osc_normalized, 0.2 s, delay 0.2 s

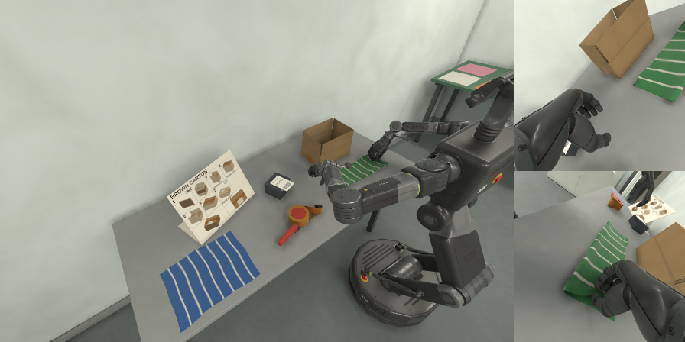R 453 -171 814, 0 4 -100, -1 100 4, 12, tips 16 38 121, 21 63 124, 4 66 124, -12 64 122, -28 67 109. L 436 331 933, 9 -3 -100, -94 34 -9, 44, tips 15 -18 124, 21 -77 125, 4 -76 125, -13 -77 121, -28 -79 109. Base. Camera -254 1032 1876, 67 -33 -67, -50 -86 -8

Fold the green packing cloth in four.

[0.000, 0.009, -0.005, 0.000, 0.000, 0.000, 0.74, 0.004, 0.034, -0.006, -0.001, -0.019, -0.007, 0.000, -0.006, 0.001, 0.000, -0.006, 0.000, -0.001, -0.007, 0.000, 0.000, 0.000, 0.000, 0.000, 0.000, 0.000, 0.08, 0.000, 0.000, 0.000, 0.000, 0.000, 0.000, 0.000, 0.000, 0.000, 0.000, 0.000, 0.000, 0.000, 0.000, 0.000, 0.000, 0.000, 0.000]
